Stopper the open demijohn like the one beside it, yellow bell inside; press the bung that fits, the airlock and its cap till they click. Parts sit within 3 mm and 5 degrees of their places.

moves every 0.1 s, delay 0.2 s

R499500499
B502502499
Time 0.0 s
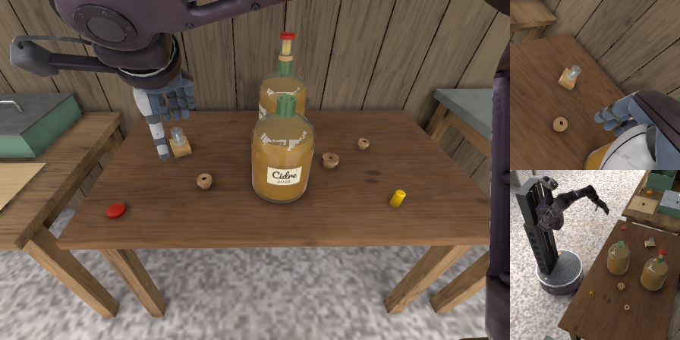C542 R472548331500600500483500599081t513490603i518589604m503590605r489590602l476588586e542494292 E490541

B507509495
B514518490
B521527486
B527534482
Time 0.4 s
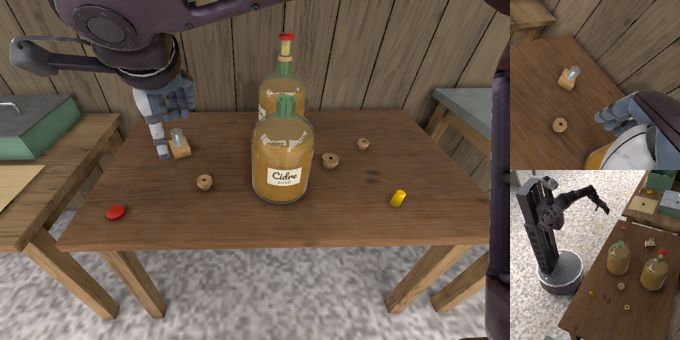C541 R471548331499600500483500599081t513490603i518589604m503590605r489590602l476588586e541494293 E490541

B532540478
R500500501 B536546475
B539550473
B542552471
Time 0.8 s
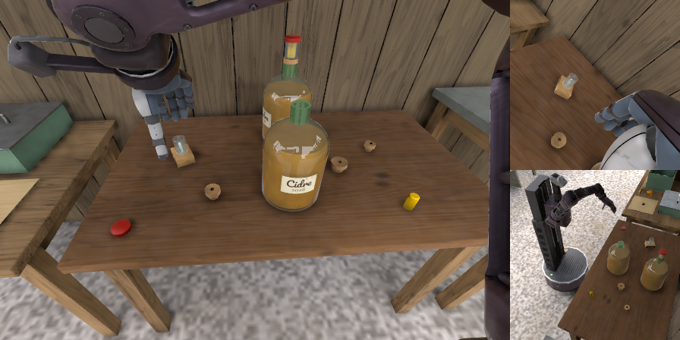C542 R471548331500600500483500599081t513490603i518589604m503590605r489590602l476588586e543494292 E490541

B543552471
B542552472
B539550473
B537547474
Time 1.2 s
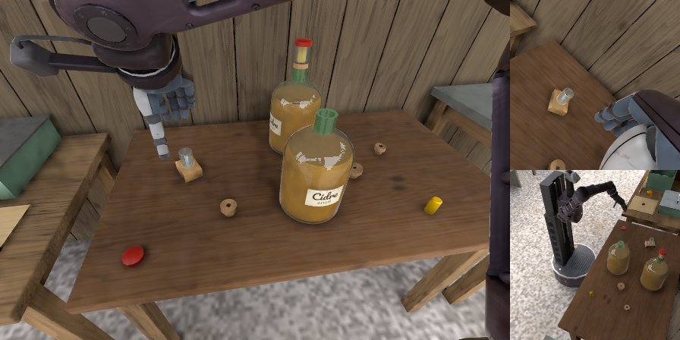C542 R472549331500600500483500599081t513490603i518589604m503590605r489590602l476588586e545494291 E490541

B533541477
B528535481
B521528485
B515520489
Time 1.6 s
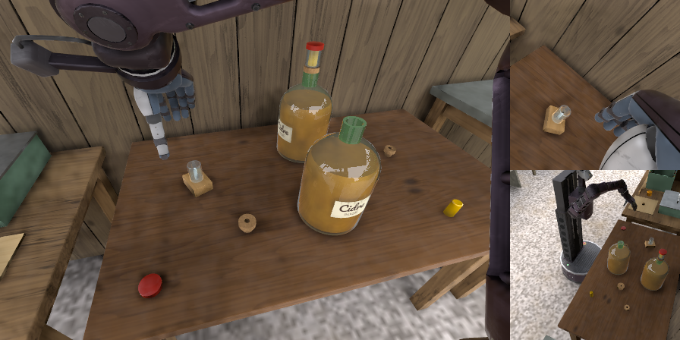C542 R472549331500600500483500599081t513490603i518589604m503590605r489590602l476588586e544494291 E490541

B509511494
hold
hold
hold
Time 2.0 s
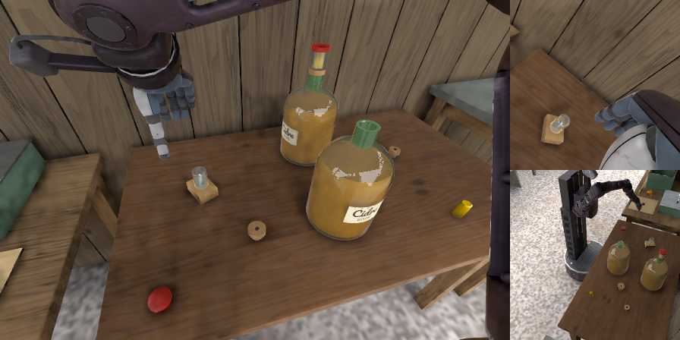C542 R472549330500600500483500599081t513490603i518589604m503590605r489590602l476588586e543493292 E490541

hold
hold
hold
Rr500495501l500499500
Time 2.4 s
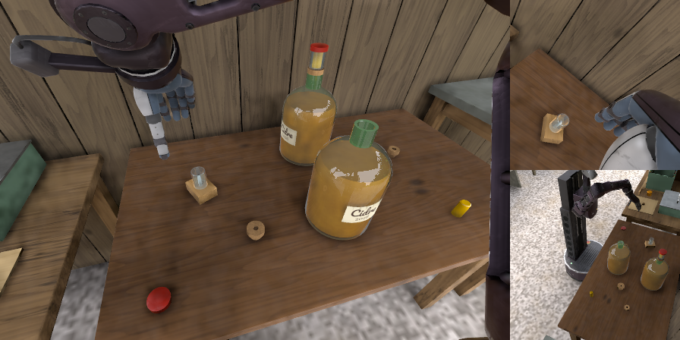C542 R472548331500600500483500599081t513490603i518589604m503590605r489590602l476588586e542494292 E490541

Ri501500500m501500500r500472498l501485506
Ri502500500m502500500r501448478l504459500
Rr502454460l506448479
Rr501475459l504464462
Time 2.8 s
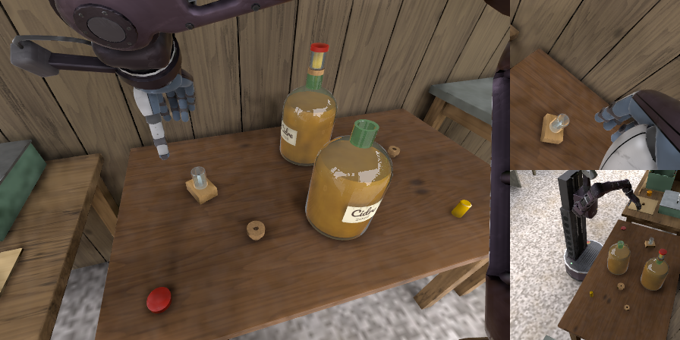C542 R472548331500600500483500599081t513490603i518589604m504590605r489580603l477584588e542494292 E490541

Rr501494477l501486466
Rl500500484
Rr500500496l501500495
R500501500t500510501i500487501m500489500l501500497
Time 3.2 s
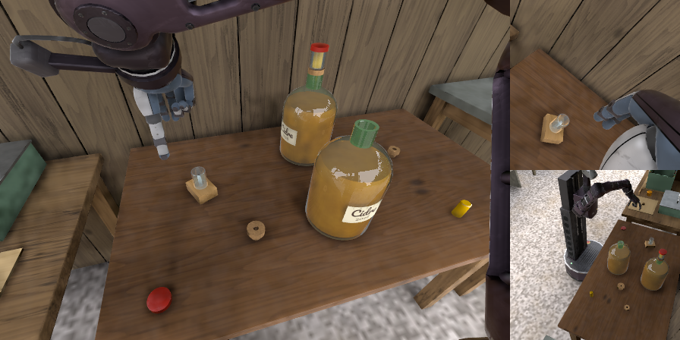C542 R472548331500600500483500599081t513489603i520589604m505590605r492534559l482532554e542494292 E490541

R503505500500499500500t500512501m500488500
R507513502500498500500t500507501i500494500m500489500r500500499
R512522505500498500500t500505500i500497500
R517530507t500505500i500497500m500498500
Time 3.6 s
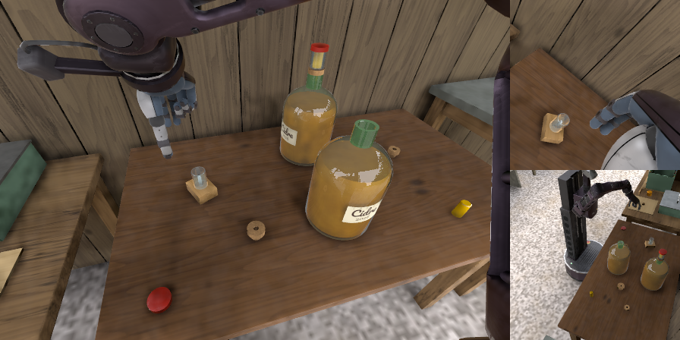C542 R473550331500600500482500598066t513499605i520577605m505579605r492534556l482533550e542494293 E490541

R522539509500498500500t501520499i500490500m500492499r500500498l500501499
R525544510500498500500t500506500i500497500m500496500r500500499l500501500e518513513
R527547511500497500500t500496500i500503500m500501500r500501500e517516514
R527547511500497499500i500505500r500500501l500500501e518520516
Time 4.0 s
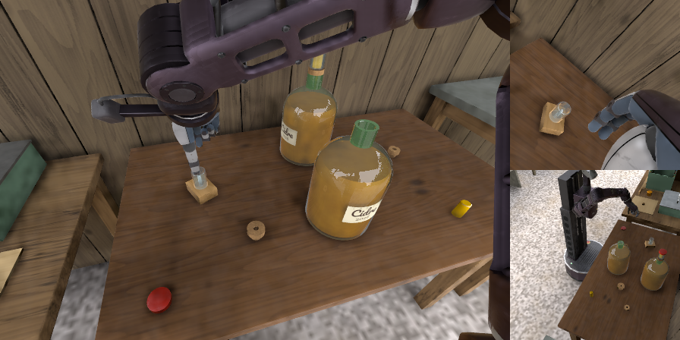C542 R480564334499600500480500598048t513511605i520571605m505572605r492534555l482533549e548498297 E490541

R526547510500496499500e524531522
R526548510500494500500e530542525
R526548510500492500500e534548523
R524549510500491500500e534551519
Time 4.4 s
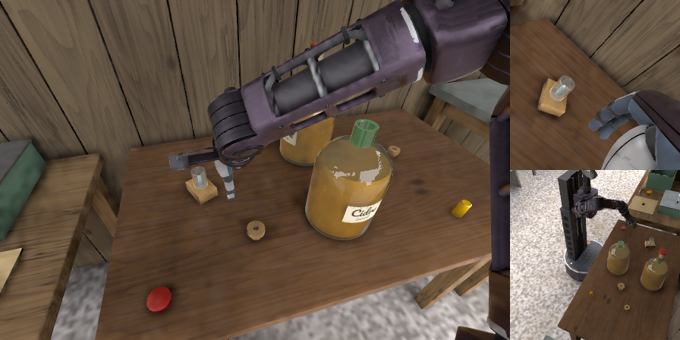C542 R492583339500600500475500597059t513503605i520575605m505575605r492534556l482533550e556507304 E490541

R520550508501489500500e532554515
R515547506501490500500e524552511
R509541503
R503532501500498500500
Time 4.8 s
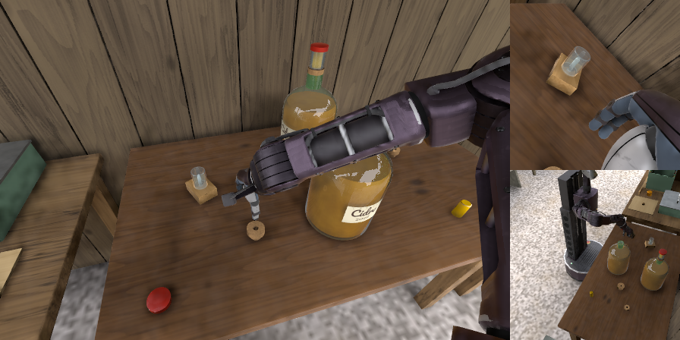C542 R500602343500600500463500593060t513503605i520575605m505575605r492534556l482533550e570528312 E490541

R499522499
R499512499
R499505499
hold
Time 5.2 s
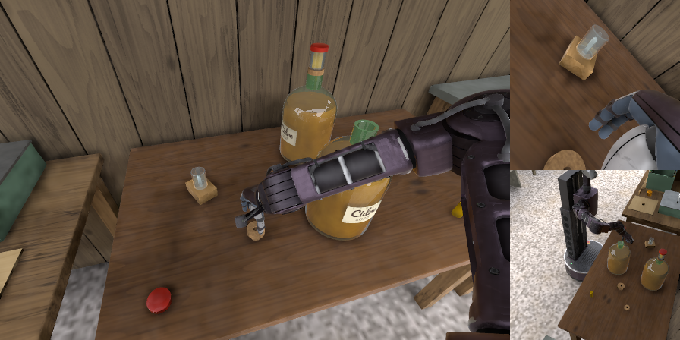C542 R503616344500600500458500591060t513503605i520575605m505575605r492534556l482533550e573541315 E490541

hold
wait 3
R499498499
hold
hold
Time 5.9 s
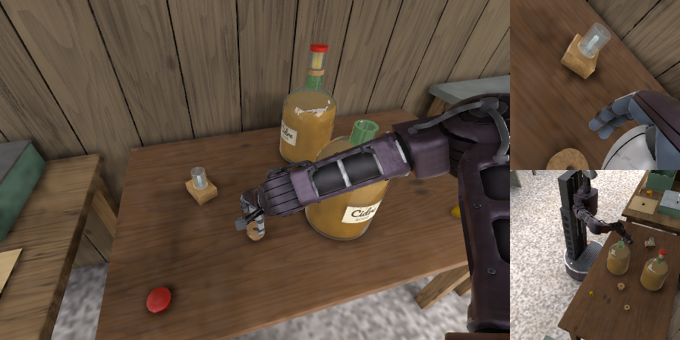C542 R503617344500600500458500591060t513503605i520575605m505575605r492534556l482533550e573542315 E490541

hold
R501505500
R503512500
R504518500
R503520500
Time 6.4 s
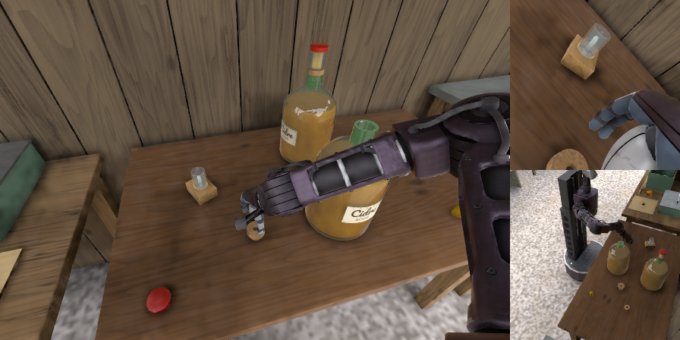C542 R503617344500600500458500591060t513503605i520575605m505575605r492534556l482533550e573542315 E490541

R502518500e502518501
R500514499e504519500
R500508499e501512500
hold
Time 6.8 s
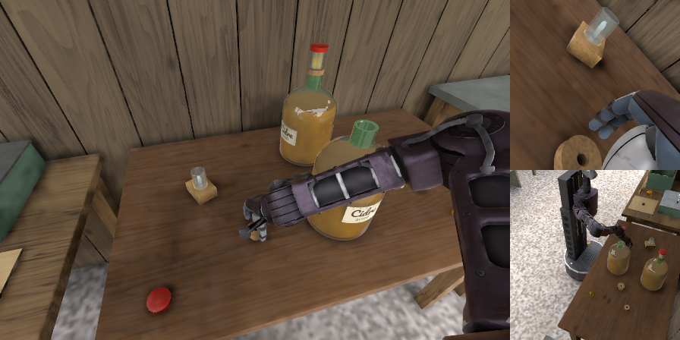C542 R504625344500600500458500591060t513503605i520575605m505575605r492534556l482533550e573548316 E490541

hold
Rt500504500i500496500m500495500
hold
Rt500504500i500496500m500495500
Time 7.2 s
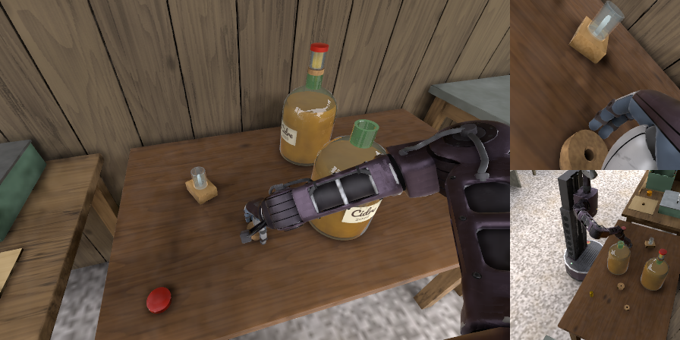C542 R504627344500600500458500591060t513503605i520575605m505575605r492534556l482533550e574551316 E490541

Rt500504500i500495500m500495500
Rt500504500m500495500
Rt500504500i500495500m500495500
Rt500504500i500495500m500495500
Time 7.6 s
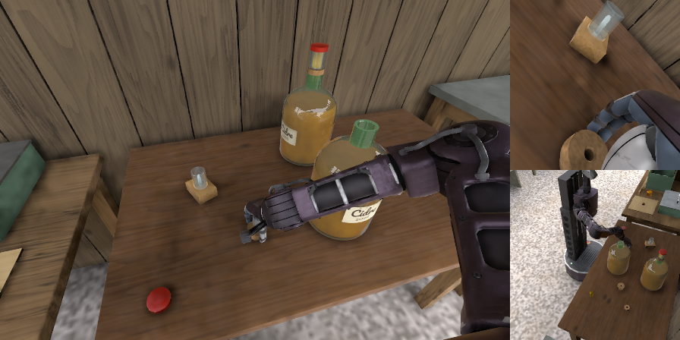C542 R504627344500600500458500591048t513508605i520569605m505568605r492534556l482533550e574551316 E490541

R499500499t500504500i500495500m500495500
Rt500504500i500495500m500495500
Rt500501500i500499500m500499500
Rt500507499i500498499m500498499r500500499l500500499
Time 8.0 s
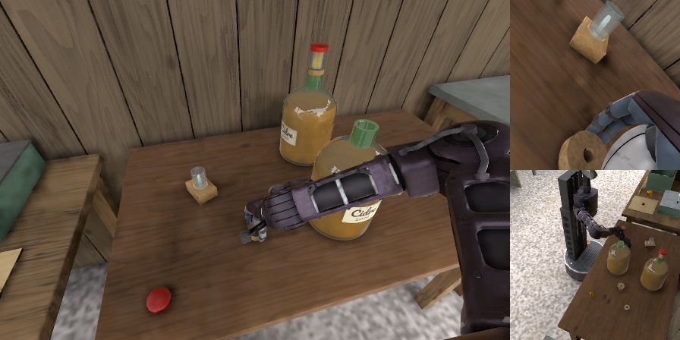C542 R504627344500600500458500591040t513511605i520565606m505563605r492534556l482533550e574551316 E490541

Rt500514498i500495499m500496498r500500497l500500498
Rt501516497i499493499m500494498l501500498
Rm500493498l501500498
Rt501515497i499491498m500491498r500500498l501500498
Ri499490498r500500498
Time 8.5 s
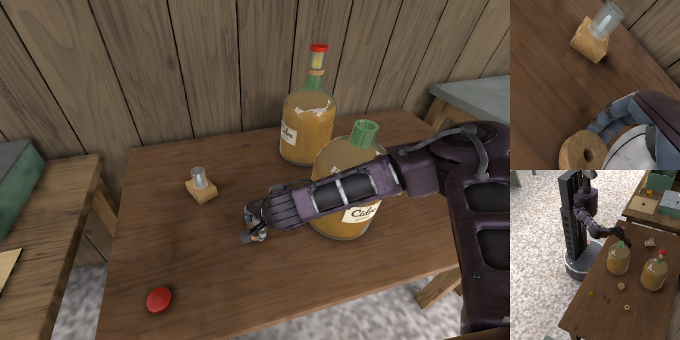C542 R504627344500600500458500591038t513513604i520564605m505563605r492534553l482533549e574551316 E490541

Rr500500498l500500498
hold
R499496500i499492499m500493498r500500498l500500498
R499491500
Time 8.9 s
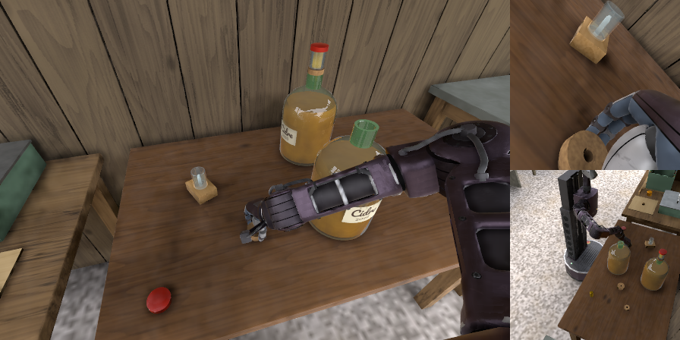C542 R504627344500600500458500591037t513513604i520563605m505562605r492533551l482533546e574551316 E490541

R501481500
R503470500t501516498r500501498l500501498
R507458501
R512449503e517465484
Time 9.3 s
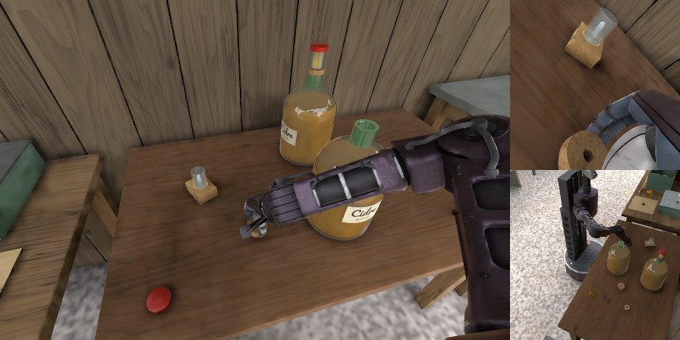C542 R505622344500600500458500591037t513513604i520563605m505562605r492533549l482533544e575549315 E490541

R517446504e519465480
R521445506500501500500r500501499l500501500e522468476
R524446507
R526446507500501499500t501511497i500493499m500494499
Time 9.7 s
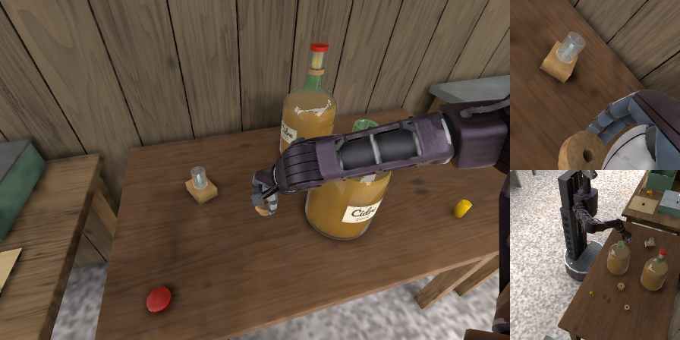C542 R511602346500600500458500591033t513515604i520562605m505559604r492534548l482534543e581536309 E490541

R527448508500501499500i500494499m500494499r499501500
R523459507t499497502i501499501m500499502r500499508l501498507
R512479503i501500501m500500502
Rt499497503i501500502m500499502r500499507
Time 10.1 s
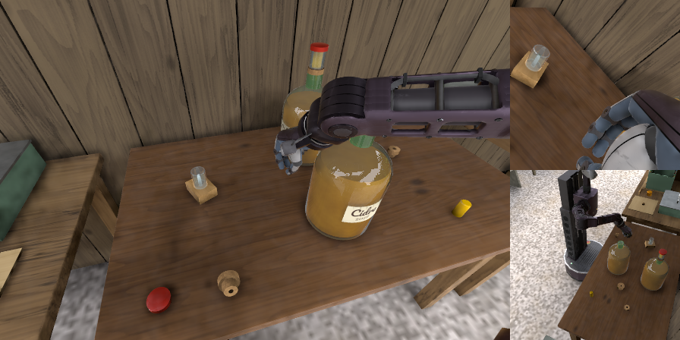C542 R522580349500600500460500592007t514531601i519551604m505551603r492535547l482535543e591527299 E490541

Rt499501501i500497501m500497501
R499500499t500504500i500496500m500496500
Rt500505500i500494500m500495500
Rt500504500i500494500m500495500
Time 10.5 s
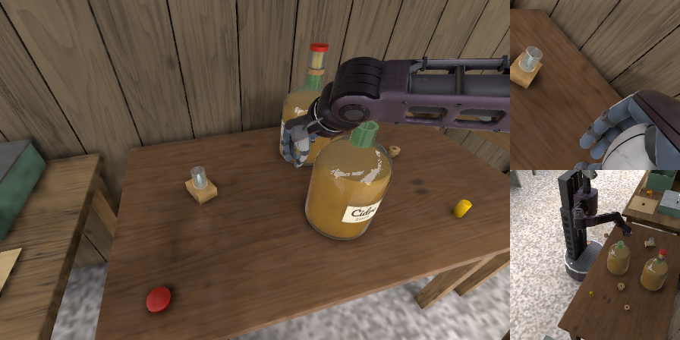C542 R523577350500600500460500592010t513527604i520551606m505550605r492534556l482533550e593526296 E490541

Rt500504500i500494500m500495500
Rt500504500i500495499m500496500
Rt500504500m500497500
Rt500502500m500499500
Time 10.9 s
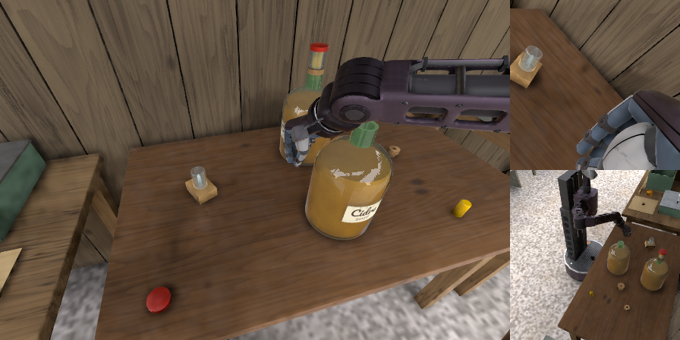C542 R524577349500600500460500592000t513532604i520544606m505544605r492534556l482533550e593526296 E490541

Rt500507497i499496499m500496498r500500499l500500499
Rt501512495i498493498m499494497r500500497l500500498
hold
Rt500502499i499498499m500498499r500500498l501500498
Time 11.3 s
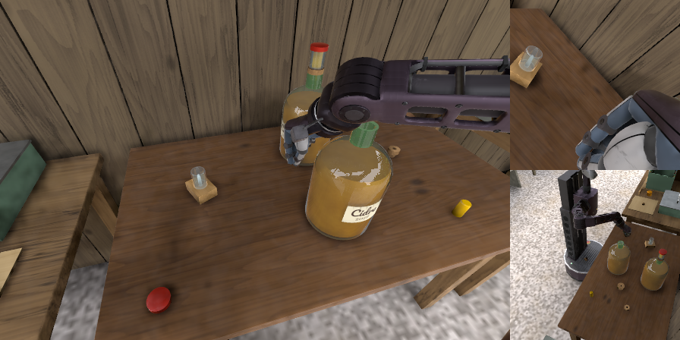C542 R524577349500600500460500592000t513535604i520542605m505542605r492534555l482533549e593526296 E490541

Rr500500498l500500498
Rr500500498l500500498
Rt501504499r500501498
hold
